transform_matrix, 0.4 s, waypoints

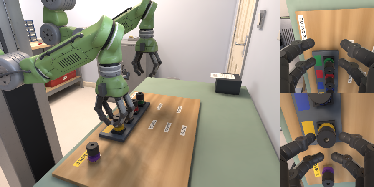R 484 -92 79, 0 0 -100, 100 -10 0, 37, tips 18 -26 147, 18 26 147, -18 14 143, -18 -13 143. L 483 216 142, 0 0 -100, 100 -7 0, 41, tips 19 28 146, 18 -29 147, -18 -28 147, -18 28 147. Base. Camera 729 -501 374, -33 85 -40, 94 35 -2
right matrix: 0.098 0.995 -0.004 0.484 0.995 -0.098 0.003 -0.092 0.003 -0.005 -1.000 0.079; gripper: 0.037; thumb: 0.018 -0.026 0.147; index: 0.018 0.026 0.147; middle: -0.018 0.014 0.143; ring: -0.018 -0.013 0.143
left matrix: 0.068 0.998 -0.004 0.483 0.998 -0.068 0.002 0.216 0.002 -0.005 -1.000 0.142; gripper: 0.041; thumb: 0.019 0.028 0.146; index: 0.018 -0.029 0.147; middle: -0.018 -0.028 0.147; ring: -0.018 0.028 0.147
base: 0.000 0.000 0.000

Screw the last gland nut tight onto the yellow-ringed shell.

right matrix: -0.715 0.699 -0.004 0.498 0.699 0.715 0.004 -0.087 0.005 0.000 -1.000 0.079; gripper: 0.038; thumb: 0.018 -0.027 0.147; middle: -0.018 0.025 0.146; ring: -0.018 -0.026 0.146
left thumb: 0.019 0.029 0.147; middle: -0.018 -0.027 0.147; ring: -0.018 0.028 0.146
